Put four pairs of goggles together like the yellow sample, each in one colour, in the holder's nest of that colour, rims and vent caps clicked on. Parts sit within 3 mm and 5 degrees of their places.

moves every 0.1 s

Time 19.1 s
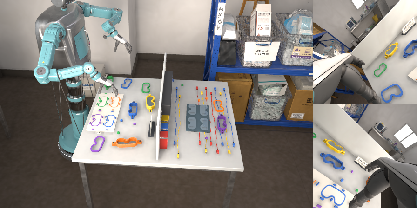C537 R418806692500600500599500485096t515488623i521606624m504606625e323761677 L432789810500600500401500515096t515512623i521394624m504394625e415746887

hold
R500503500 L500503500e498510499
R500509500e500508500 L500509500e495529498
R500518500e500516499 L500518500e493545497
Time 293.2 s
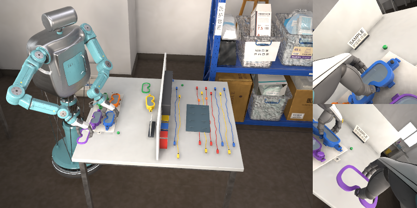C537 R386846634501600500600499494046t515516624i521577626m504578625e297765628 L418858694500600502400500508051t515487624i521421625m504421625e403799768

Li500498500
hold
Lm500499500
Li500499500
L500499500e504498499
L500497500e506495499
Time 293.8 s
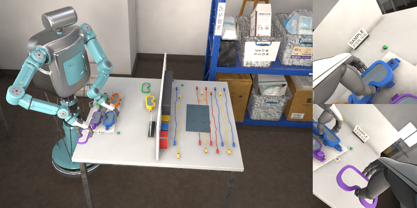C537 R386847634501600500600499494046t515516624i521577626m504578625e297765628 L418858694500600502400500508054t515488624i521419625m504419625e403799768

L501495500e507494499
L503493500t500497500i500502500m501501500e508493500
L505494502500500502500t500493500i500504500m501502500e510493502
L508495502499500503500t500498500i500501500m500501500e510493503
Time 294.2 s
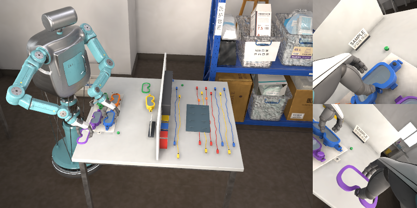C537 R386846634501600500600499494046t515516624i521577626m504578625e297765628 L419856695499600501400498508048t515484624i521421625m504420625e406796768

L509498501499500504500m500501500e510493503
L508502501e507496502
L504505501500500502500
L500507500
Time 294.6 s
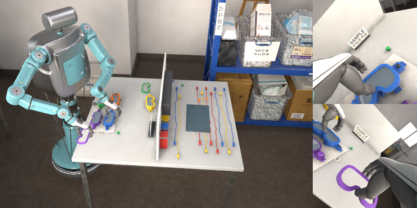C537 R386847634501600500600499494046t515516624i521577626m504578625e297765628 L422856695495600501400495508050t515485624i521421625m504421625e409794769

L499508500
L499510501
L499513501
L499516502
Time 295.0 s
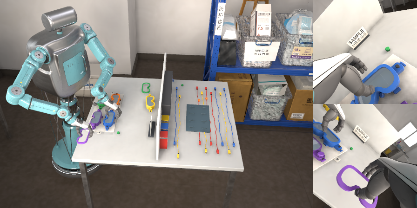C537 R386846634501600500600499494046t515516624i521577626m504578625e297765628 L422857694494600500401494508050t513486624i521421625m504421625e409794769

Rt502511499i501493499m499496499 L499519502t503500501
L499519503
Lt505499501
L498514504
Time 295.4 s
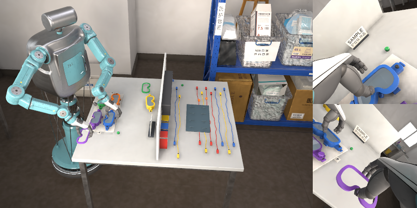C537 R386846634501600500600499494046t516516625i522577626m503577625e297765628 L422857694492600500401492509051t512487624i521420625m504421625e409794769

L498507504t506499501
L498498503501499496500t506499501
L498491501t505499501
L499488500t502500501
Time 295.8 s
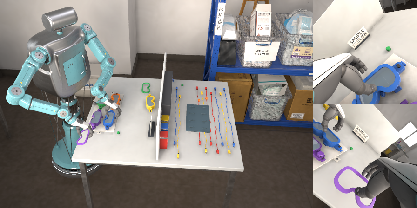C537 R386847634501600500600499494036t516522624i522572625m503575625e297765628 L422855695494600500400494508050t519486625i521420625m504421625e409795769

Rt500510499i499493499m501495500 L500492500t498500500
Rt499506499i499495499m501495500 Lt497500499
Rt498497501i499500501m501500501
Rt499500501i500498501m500496501 Lt498500500
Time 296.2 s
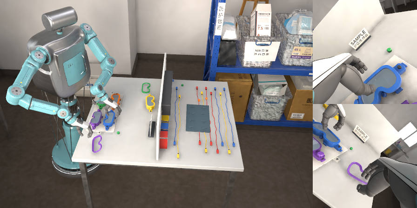C537 R386846634501600500600499494028t515526624i521569625m504572625e297765628 L422854695495600501400495508050t516485624i521420625m504421625e410794769

Ri500498501
R500500500t500504500i500495500m500495500 L500500500
Rt500504500i500495500m500494500
Rt500504500i500494500m500494500
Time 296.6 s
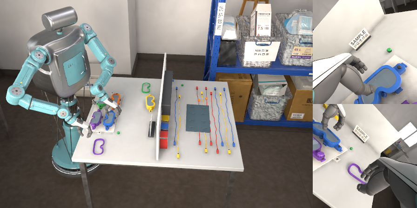C537 R386846634501600500600499494019t515530624i521563626m504565626e297765628 L422854695495600501400495508050t515486625i521420625m504421625e410794769

Rt500503500i500495500m500494500
Rt500503500i500494500m500494500
Rt500504500i500494500m500494500
Rt500504500i500494500m500494500
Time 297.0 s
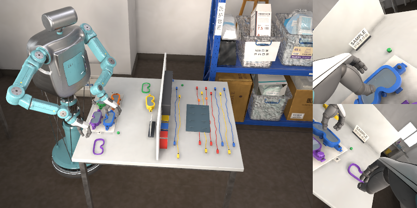C537 R386846634501600500600499494007t516534624i521556626m504557626e297765628 L422854695495600501400495508050t515486625i521420625m504421625e410794769

Rt500504500i500494499m500494499
Rt500504500i500495499m500494499
R501500500t499495500i500509500m500508500 L500497500t500505500i500495500m500495500
R502501499t499488500i500517500m500516500 L500492500e505495500
